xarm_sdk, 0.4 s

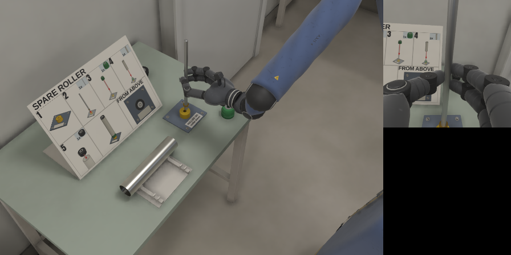R 814 171 200, 94 30 -15, 30 -95 -1, 5, tips 0 -14 176, 15 13 178, -15 14 178. Base. Camera -37 702 1170, 53 -34 -77, -54 -84 0
arm.set_servo_cartesian([814.0, 170.8, 200.0, -176.9, -81.3, 14.7])
arm.set_gripper_position(27)
arm.move_thumb(0.0, -14.2, 175.6)
arm.move_index(15.2, 12.6, 177.7)
arm.move_middle(-15.2, 13.6, 177.7)
base.move(0.0, 0.0, 0.0)

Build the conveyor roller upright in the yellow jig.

arm.set_servo_cartesian([815.5, 171.8, 196.4, -176.7, -81.3, 14.5])
arm.set_gripper_position(0)
arm.move_thumb(0.0, 13.7, 160.6)
arm.move_index(15.2, -10.4, 166.7)
arm.move_middle(-15.2, -8.7, 167.4)
